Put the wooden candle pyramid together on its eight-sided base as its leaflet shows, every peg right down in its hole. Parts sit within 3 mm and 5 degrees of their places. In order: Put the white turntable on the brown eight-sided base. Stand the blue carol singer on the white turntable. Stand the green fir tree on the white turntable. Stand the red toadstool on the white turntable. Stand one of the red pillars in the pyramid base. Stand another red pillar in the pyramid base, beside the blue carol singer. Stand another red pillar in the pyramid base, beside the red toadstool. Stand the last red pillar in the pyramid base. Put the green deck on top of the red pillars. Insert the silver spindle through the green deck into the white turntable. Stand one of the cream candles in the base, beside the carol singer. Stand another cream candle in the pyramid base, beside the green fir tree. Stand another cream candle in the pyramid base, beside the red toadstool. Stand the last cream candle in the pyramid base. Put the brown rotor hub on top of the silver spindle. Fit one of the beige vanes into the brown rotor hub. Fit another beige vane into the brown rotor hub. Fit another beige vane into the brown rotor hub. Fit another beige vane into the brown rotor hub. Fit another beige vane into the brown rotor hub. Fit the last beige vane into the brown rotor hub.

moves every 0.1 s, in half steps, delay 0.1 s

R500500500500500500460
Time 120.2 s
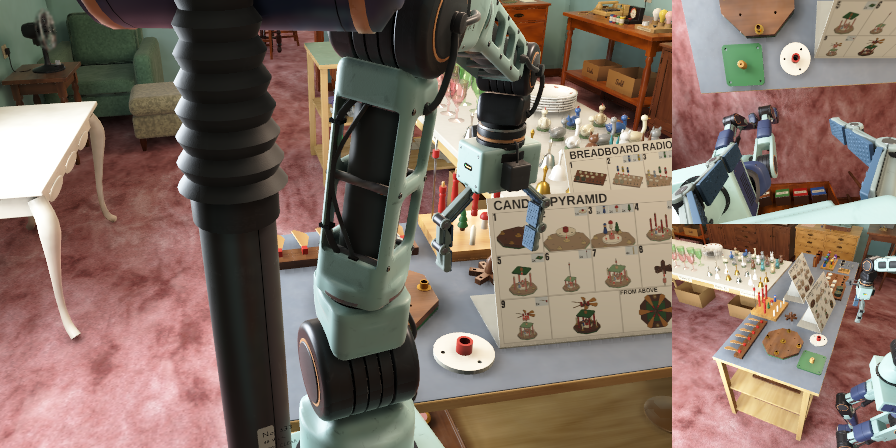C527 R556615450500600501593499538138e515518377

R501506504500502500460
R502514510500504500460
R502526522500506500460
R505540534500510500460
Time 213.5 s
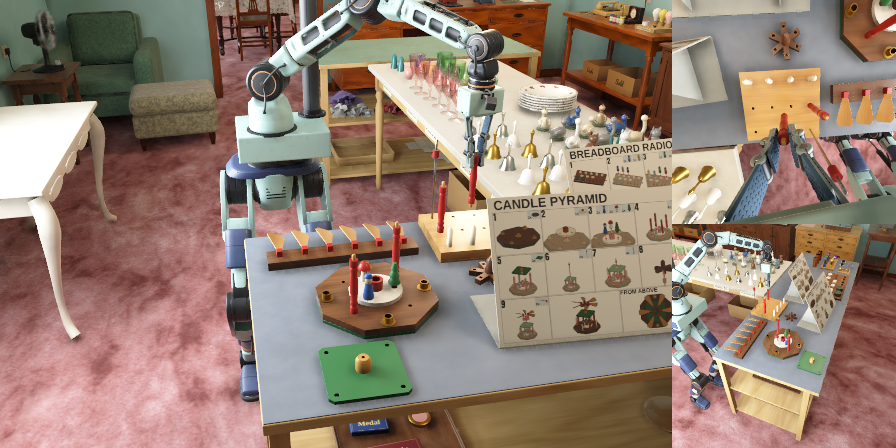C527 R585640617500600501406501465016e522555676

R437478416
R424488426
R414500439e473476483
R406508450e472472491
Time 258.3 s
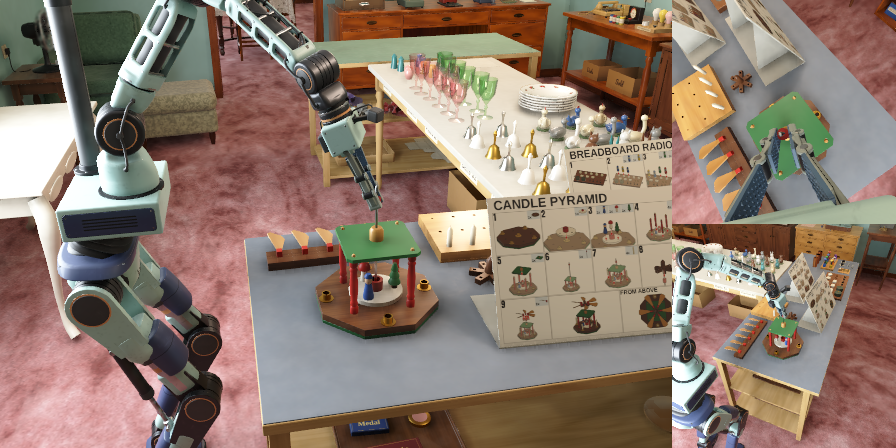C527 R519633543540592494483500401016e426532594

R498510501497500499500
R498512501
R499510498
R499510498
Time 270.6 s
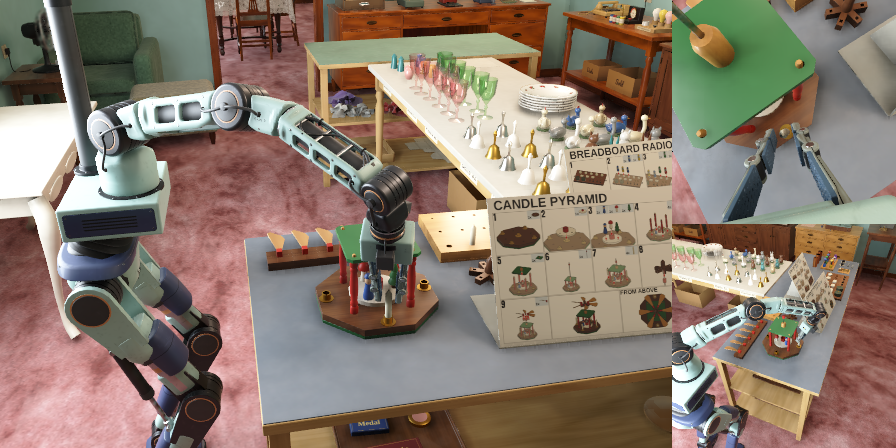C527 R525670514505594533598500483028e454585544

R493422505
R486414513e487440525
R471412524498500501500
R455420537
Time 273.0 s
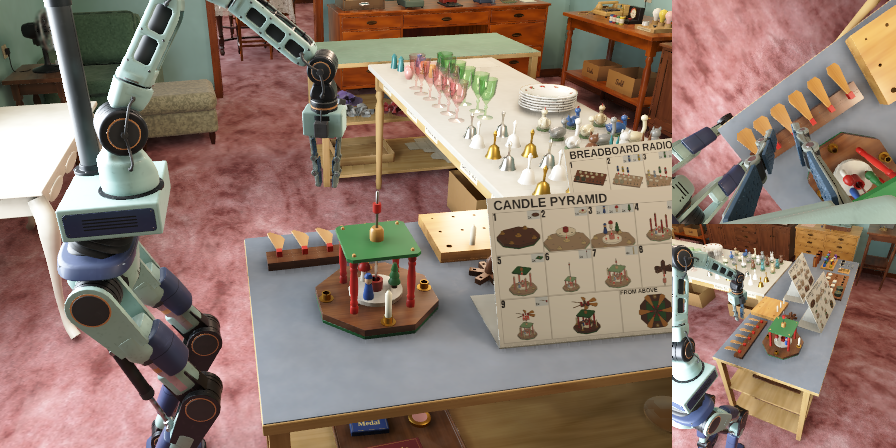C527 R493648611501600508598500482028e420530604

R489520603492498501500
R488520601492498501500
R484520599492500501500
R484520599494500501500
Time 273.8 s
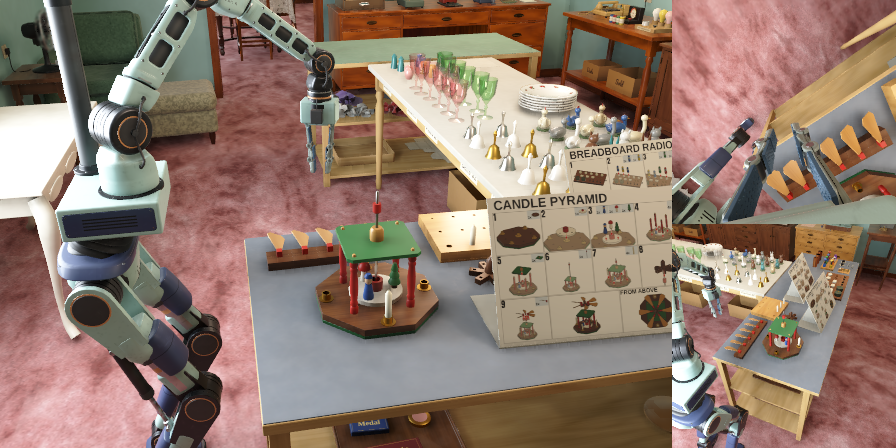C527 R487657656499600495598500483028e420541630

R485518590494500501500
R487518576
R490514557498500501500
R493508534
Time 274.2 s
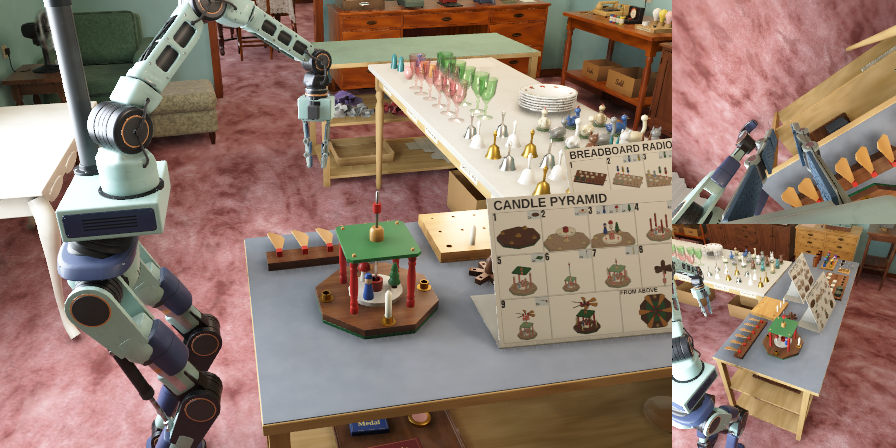C527 R484662675498599490598500483028e420550641

R498504516
hold
hold
hold
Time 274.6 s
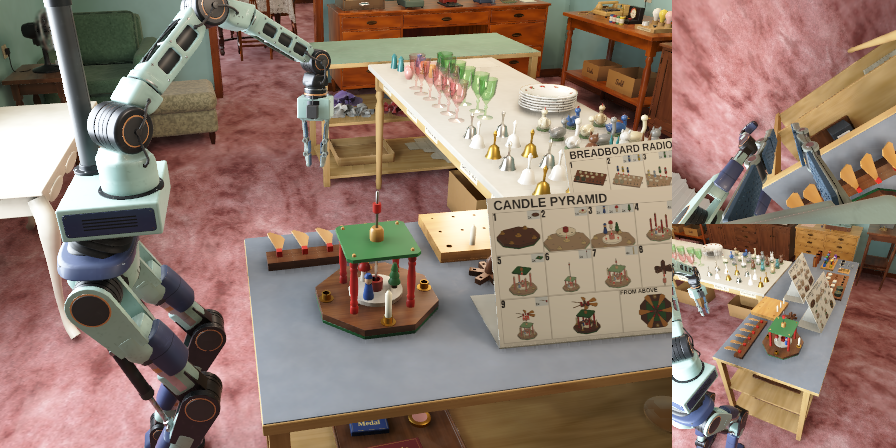C527 R483663680498599489598500483028e420552644

B500502500
B498507500
B496514500
B495521500
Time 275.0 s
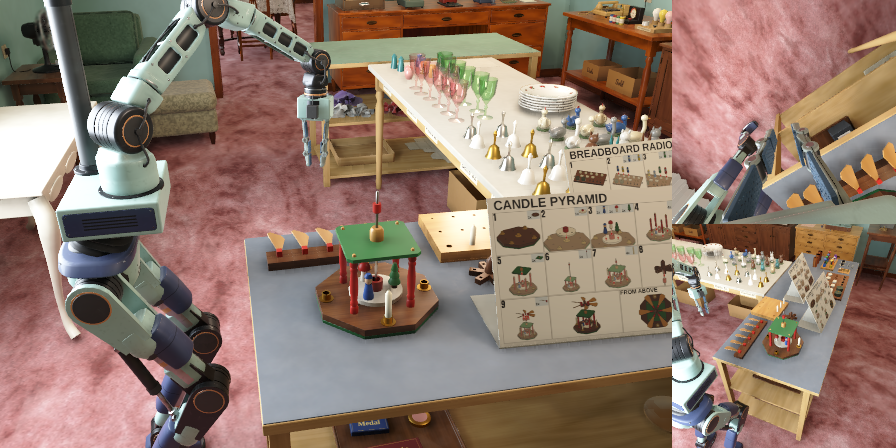C527 R483663681498599490598500483028e420552645

B494527501
B492530501
B492532500
B492531500
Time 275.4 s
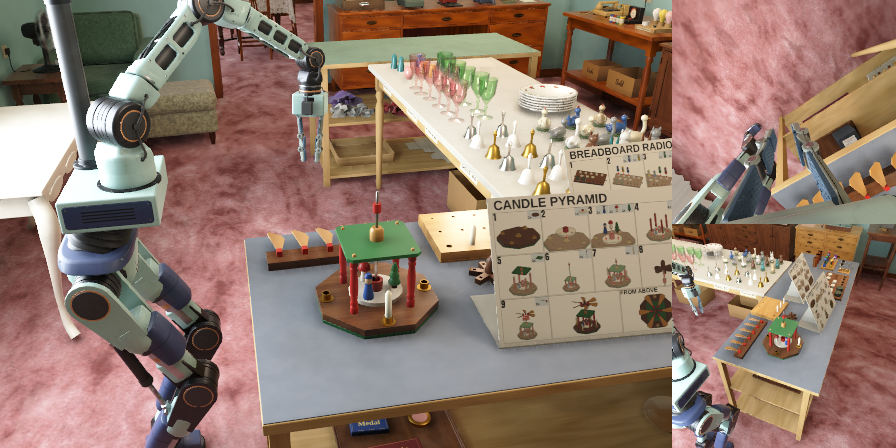C527 R478663692498599490598500483028e415552655

B493527501
B494521501
B496516500
B498508500
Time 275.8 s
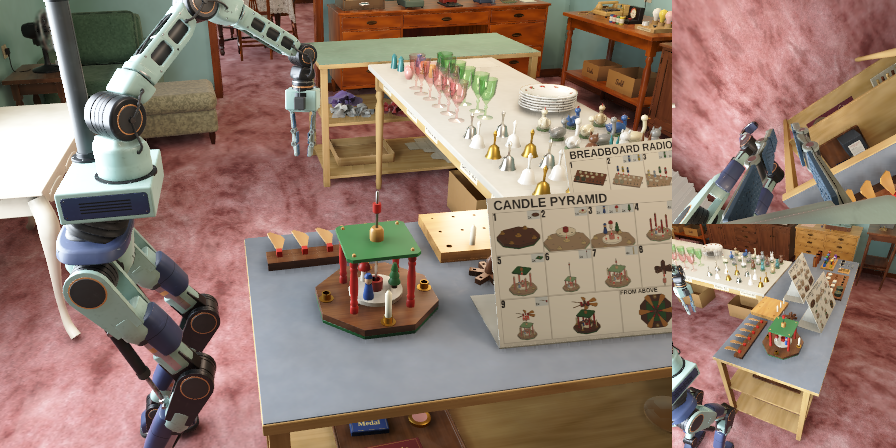C527 R472663703498599490599500483028e410552666

B500503499
B500502495
B500505490
B500508485
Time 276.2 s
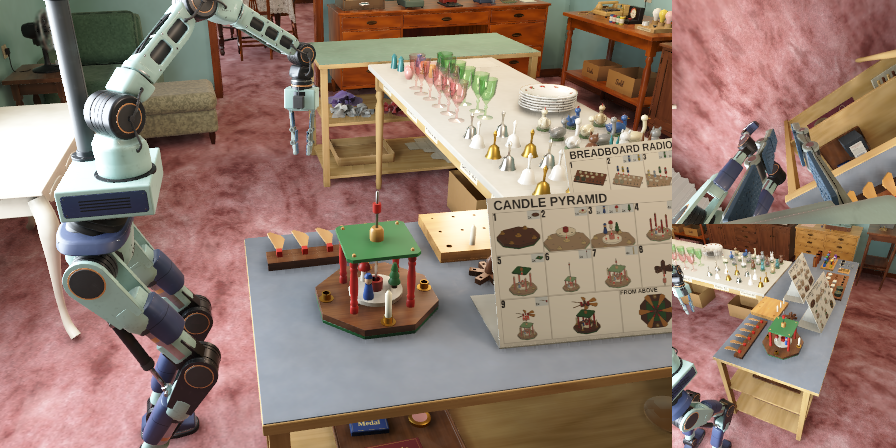C527 R472663705498599490598500482028e409552669

B500511481
R500500500 B500514476
B500516472
B500519467
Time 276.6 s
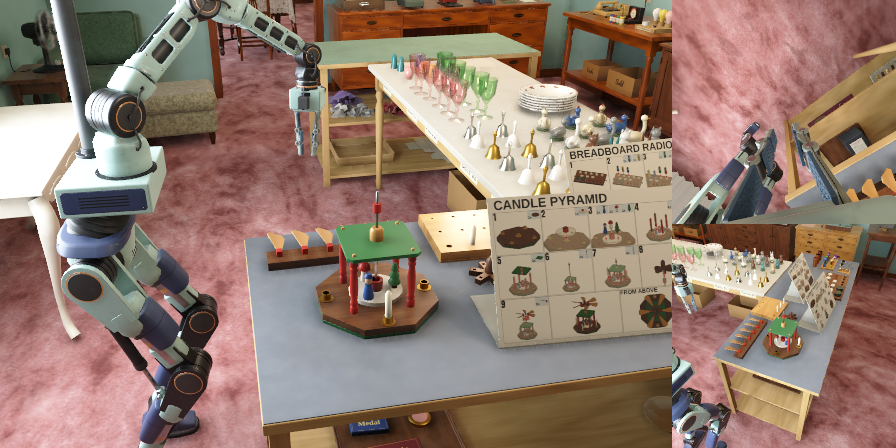C527 R477663703498599490597500477028e412552670

B500521463
B500523459
B500525456
B500528451
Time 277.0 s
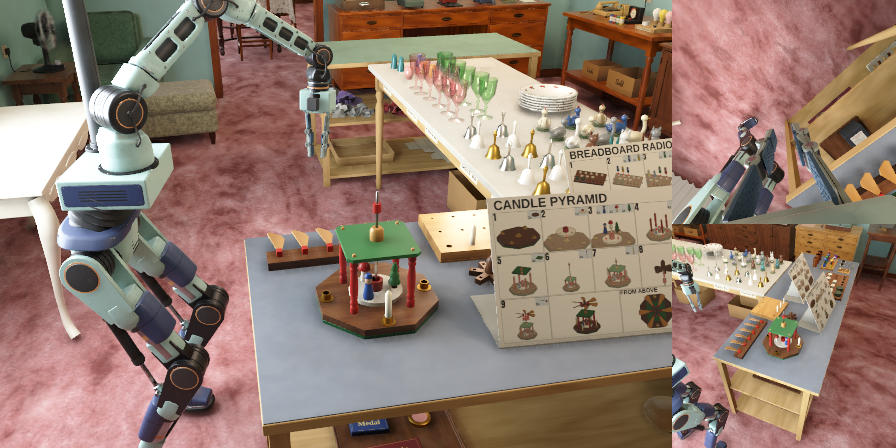C527 R485663698496599490594500466028e417552673

B501530448
B501531445
B501533442
B501534440
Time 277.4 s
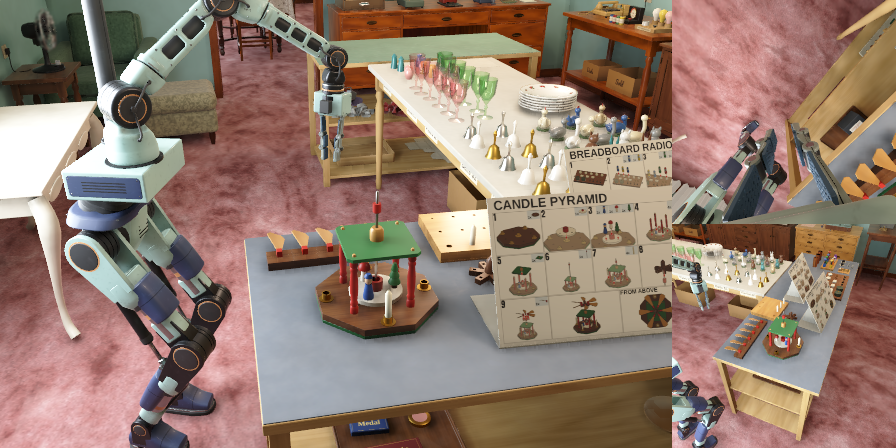C527 R496663690495599491588500452028e424552676

B501535438
B501536436
B501537435
B501539432
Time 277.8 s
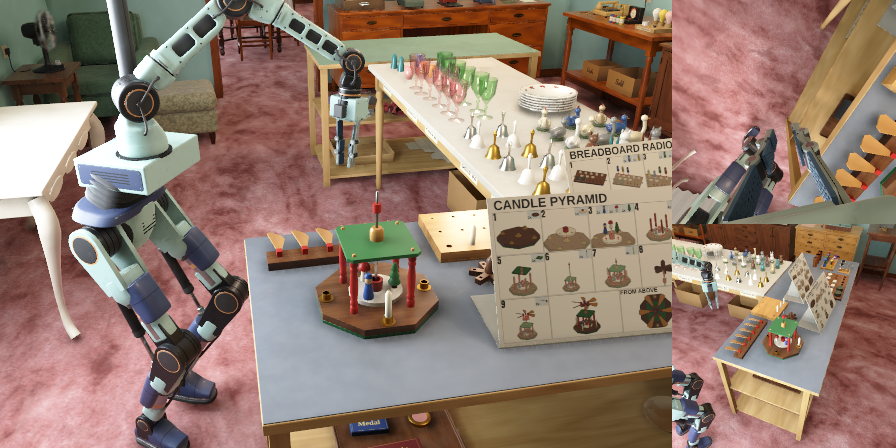C527 R507663678493599492577500436028e434552677

B501539431
B502539430
B502539430
B502540430
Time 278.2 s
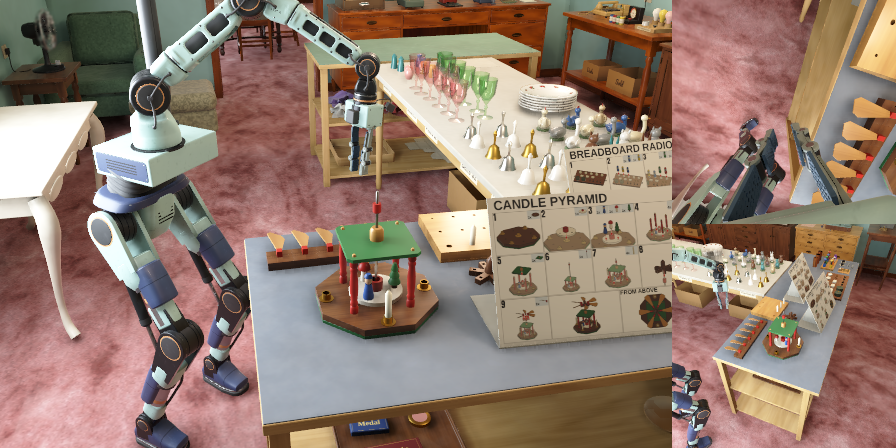C527 R516662663492599494562500421028e445552677

B501539431
B501538432
B501538434
B501538434
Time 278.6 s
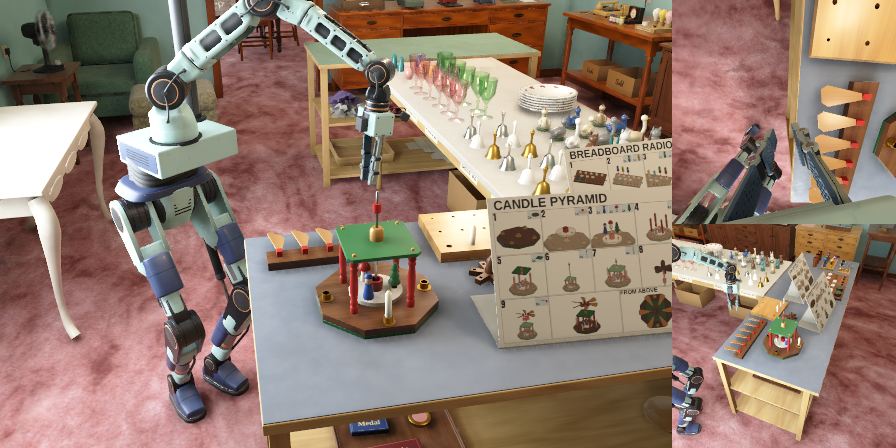C527 R522663645491599496543500410028e456552675

B501537435
B501535437
B501533440
B501533442
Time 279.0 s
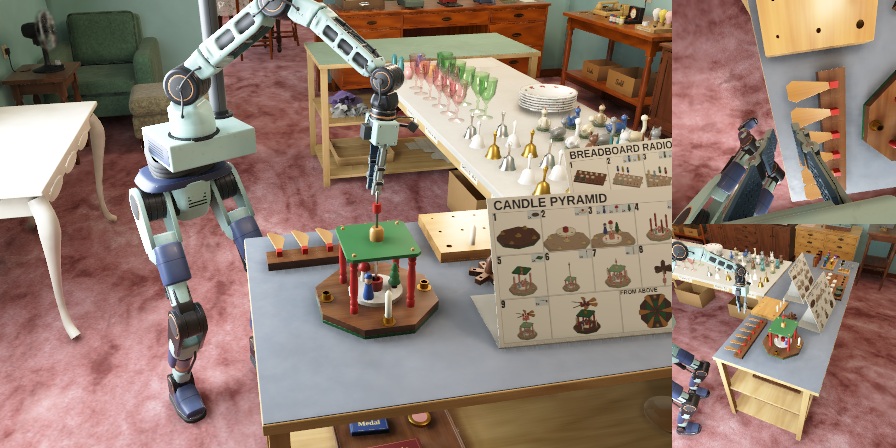C527 R524663630490599497527500404028e465552670

B501531445
B501530448
B500528452
B500525456
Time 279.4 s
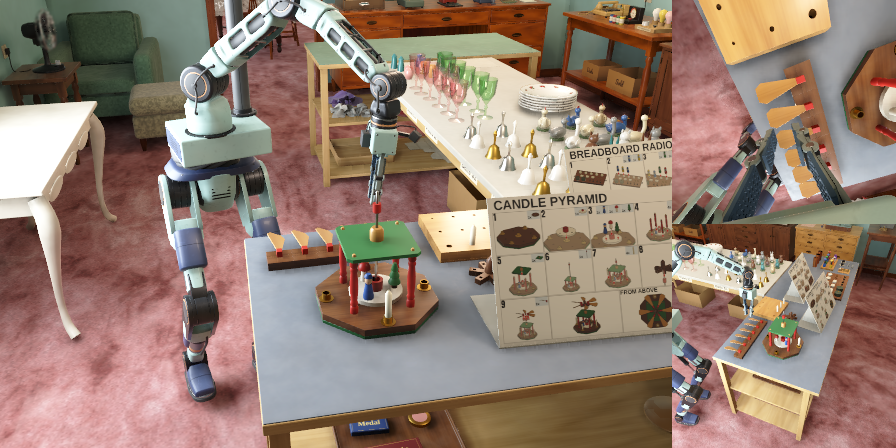C527 R523663614490599499508500400028e472552665

B500523459
B500521462
B500519467
B500516472
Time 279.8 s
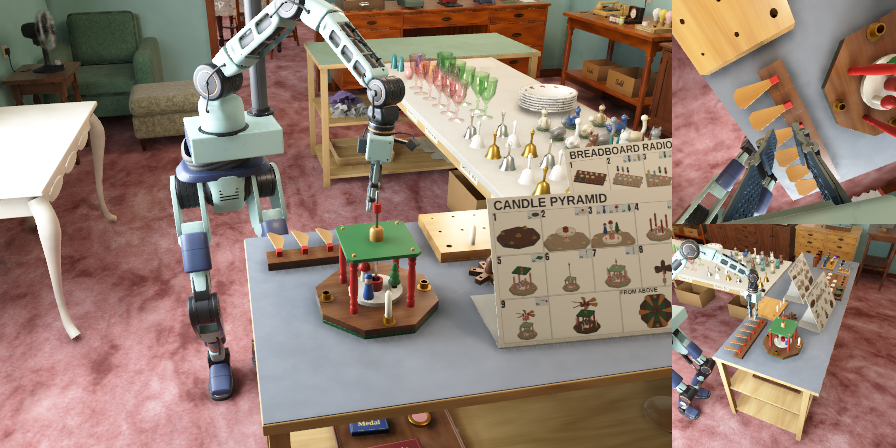C527 R521663603490599501495500400028e477552661

B500514475
B500511480
B500508485
B500505490
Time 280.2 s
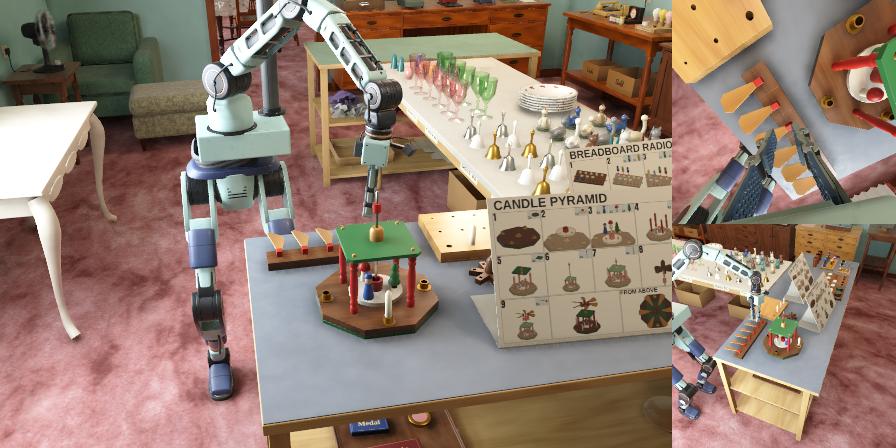C527 R519663597490599501487500401028e479552658

B500503495
hold
hold
hold
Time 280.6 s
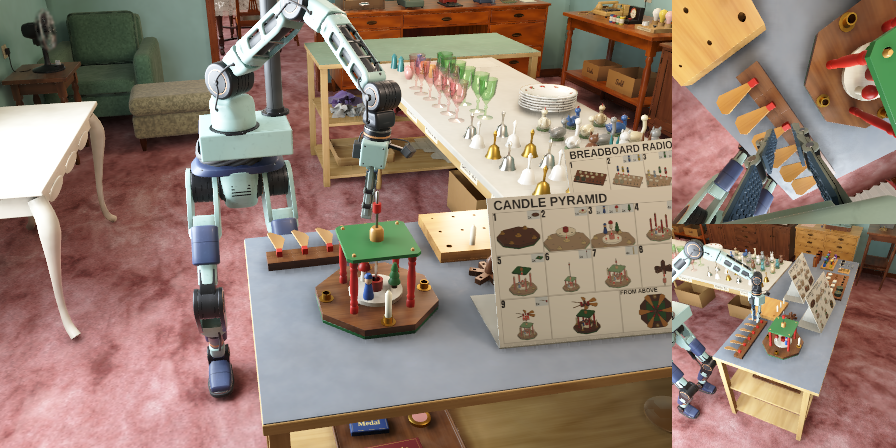C527 R518663595490599502485500401028e480552657

hold
B500501500
B500504500
B501508499
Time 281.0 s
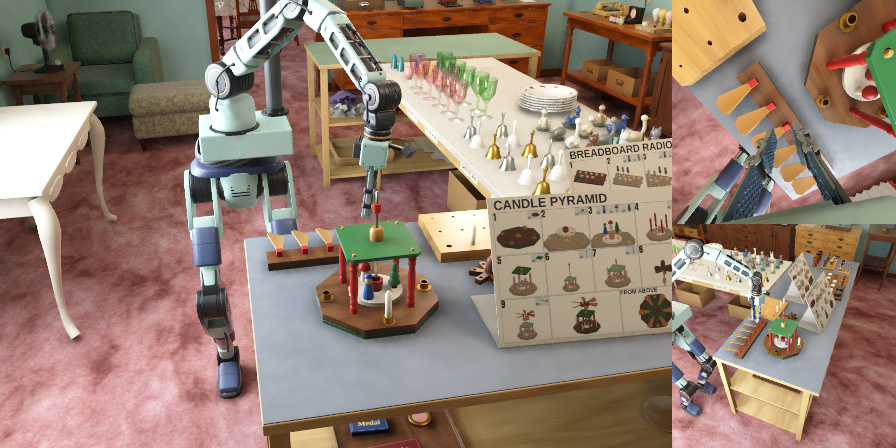C527 R518663595490599502485500401028e480552657

B502513499
B502518499
B502521499
B503524499
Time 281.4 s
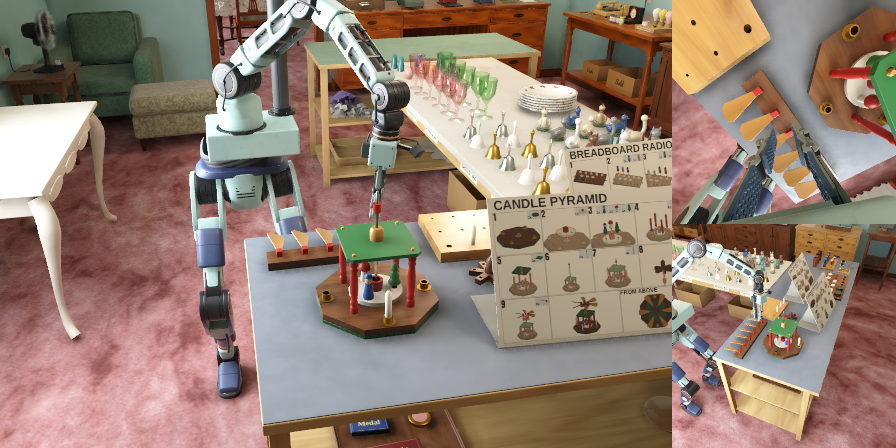C527 R524663596490599502485500401028e485552657

B504527499
B504530498
B504533498
B504535498
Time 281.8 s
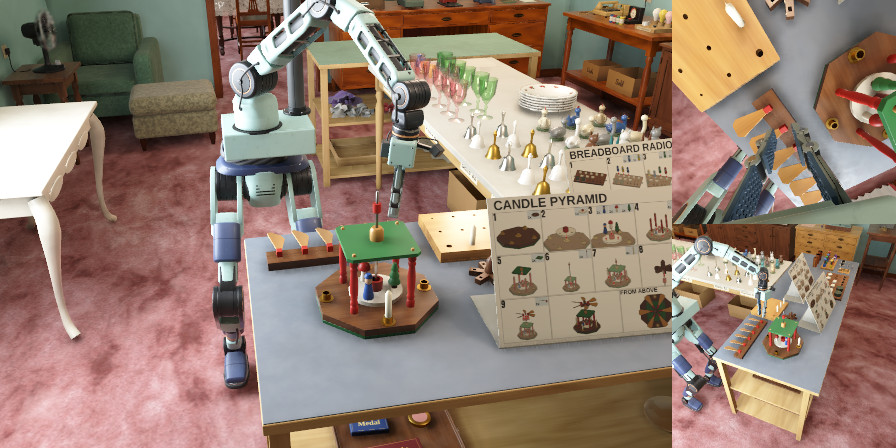C527 R536663596490599502485500401028e497552658

B504536498
B504536498
B504538498
B504537499
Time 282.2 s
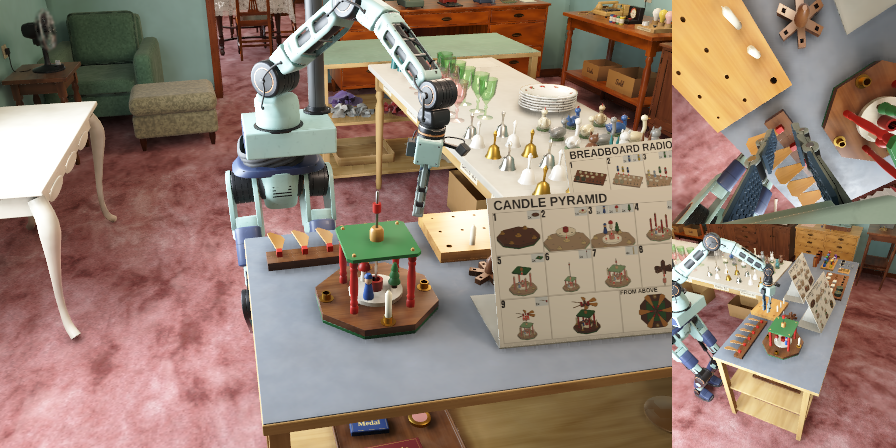C527 R552663597490599502484500401028e512552659

B504537498
B504536498
B504534498
B504531499
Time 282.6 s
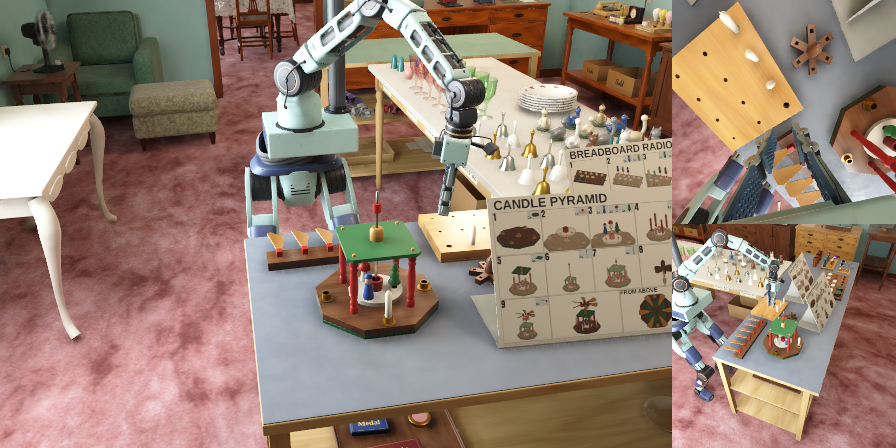C527 R567663598490599502483500401028e528552660

B504528499
B503526499
B503523498
B502519499
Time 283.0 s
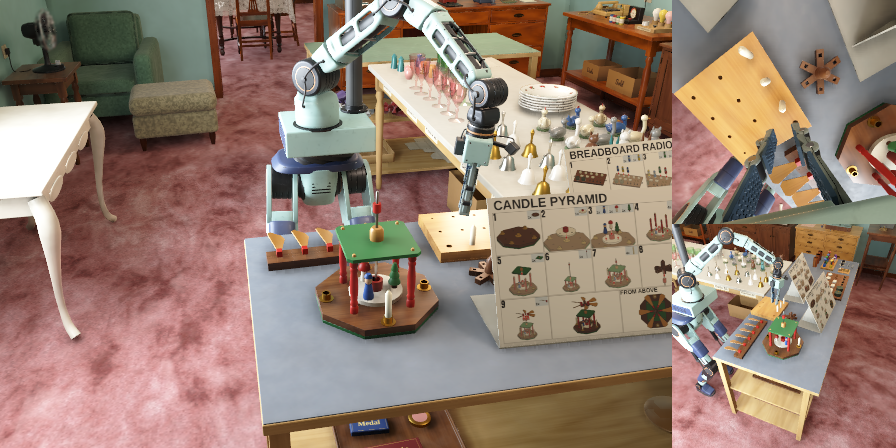C527 R579663598490599502483500401028e541552660

B502515499
B501511499
B501507500
hold
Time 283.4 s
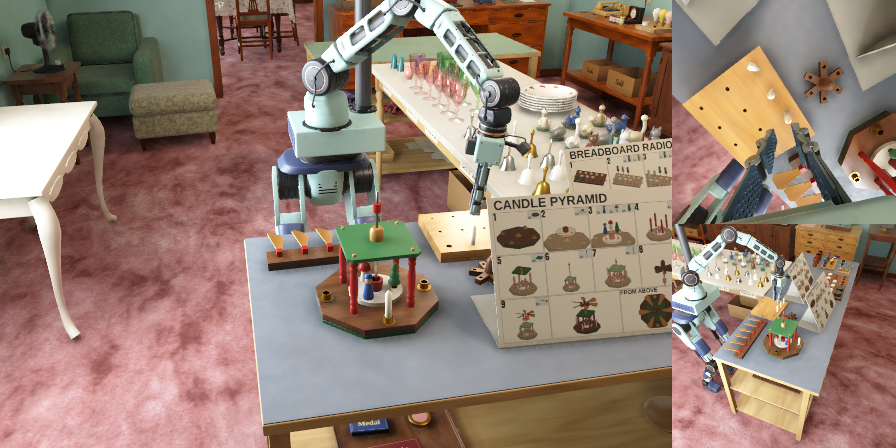C527 R585663598490599502483500401028e548552661

hold
R499502498
R498510495
R495518489
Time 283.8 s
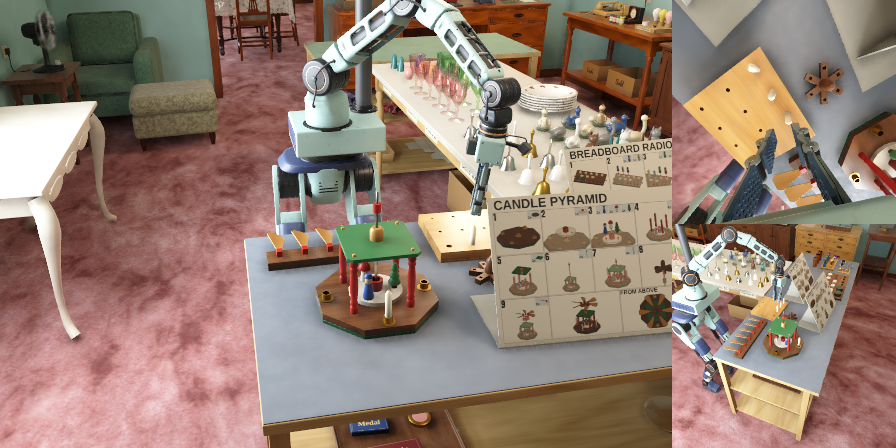C527 R585663598490599502483500401028e549552660

R496522491
R499522494
R501512497
hold
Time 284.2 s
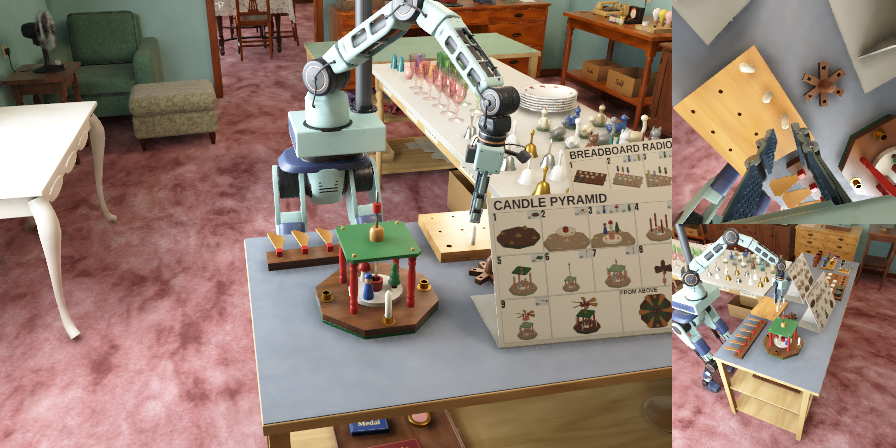C527 R585667596490599502483500401028e549555658

hold
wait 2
R497506499
R497512497498500501500
R497524497
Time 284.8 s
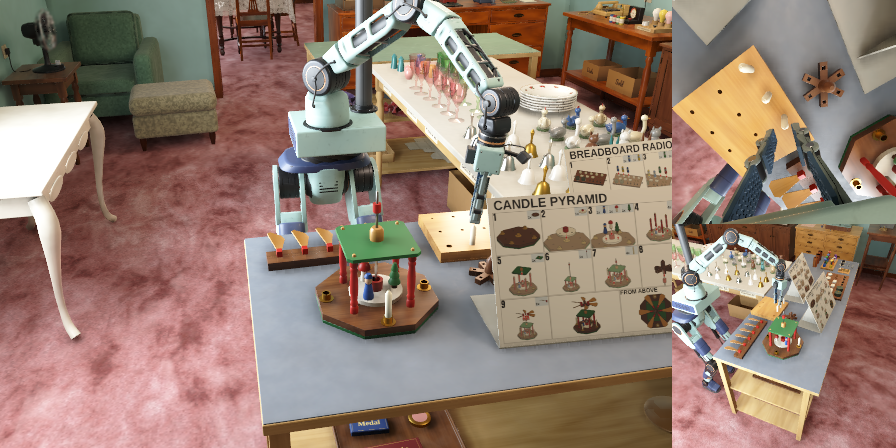C527 R585668596490599502483500401028e550555658

R499532498
R500538500
R500536500
R498528501
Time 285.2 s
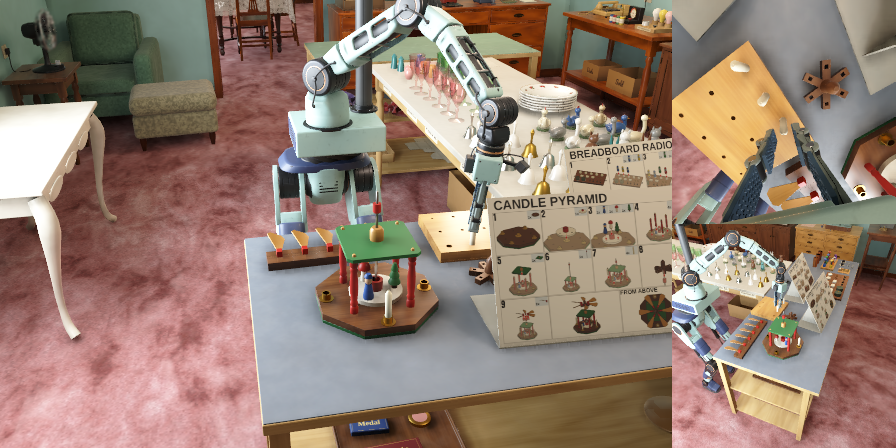C527 R584674595489599501483499401028e551558657

R500516500
hold
hold
R500500500500500500478
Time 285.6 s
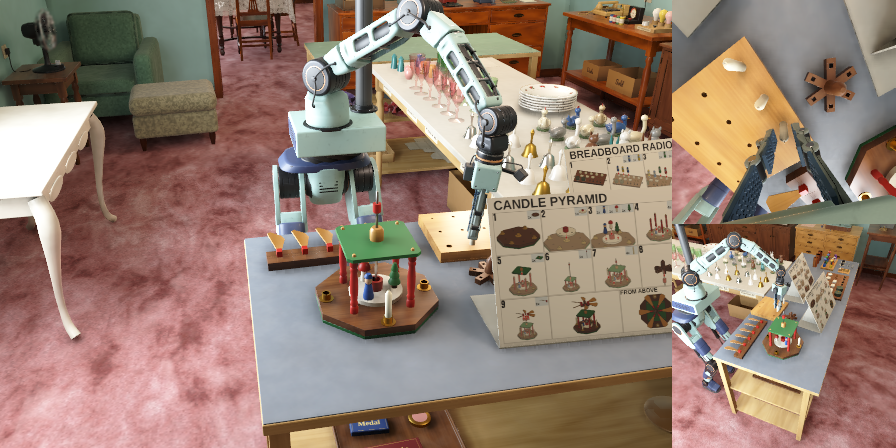C527 R584678595489599501483499401028e552560656

hold
hold
hold
hold
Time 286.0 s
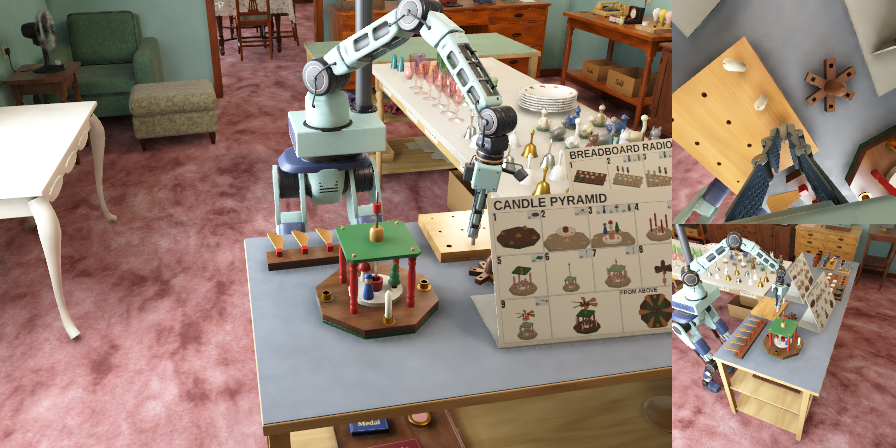C527 R584678595489599501483499401013e552560656

hold
R500498500
R500488500
R500478500
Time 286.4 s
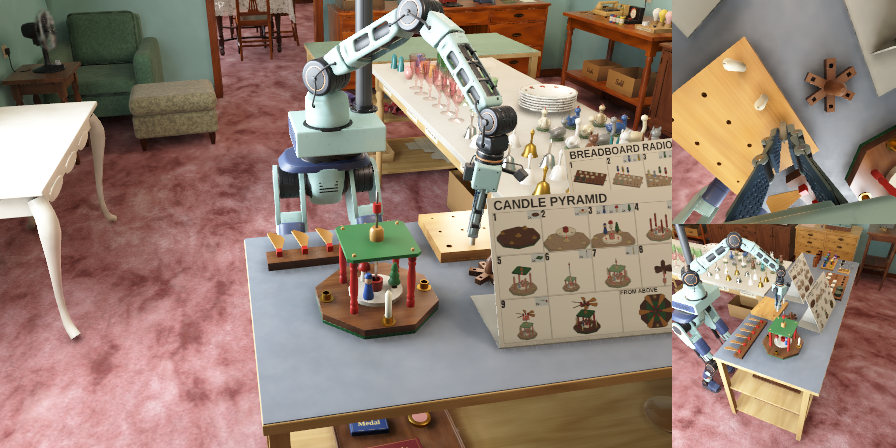C527 R584678595489599501483499401012e552560656

R500464500
R496454495
R480460474500498500500
R462472449500496500500
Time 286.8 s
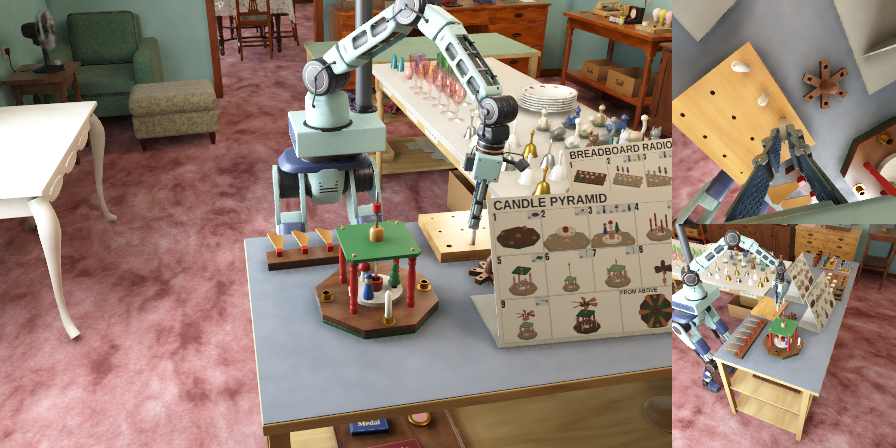C527 R584672595490599501483499401012e550556657

R447482429502494499500
R440490422502492499500e474516457
R437494416500490500500
R436494414500490500500
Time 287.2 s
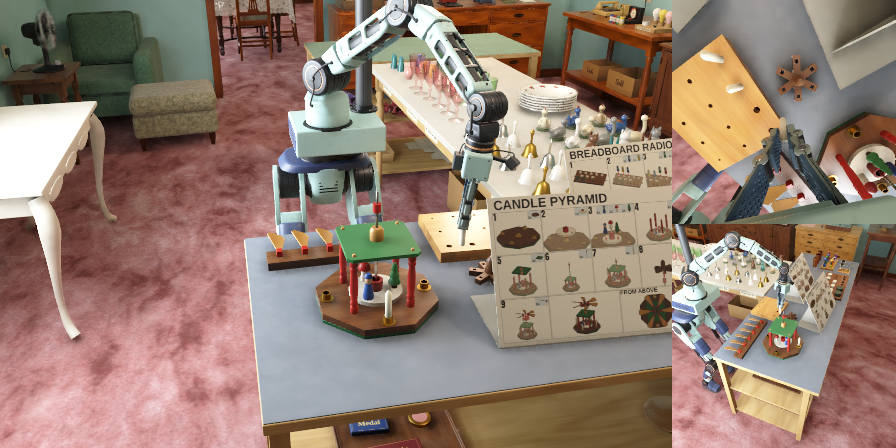C527 R573666581490599501487500401012e544557650

R435496415500490500500
R438500418499490498500
R441502421497490499500
R446504426498492501500
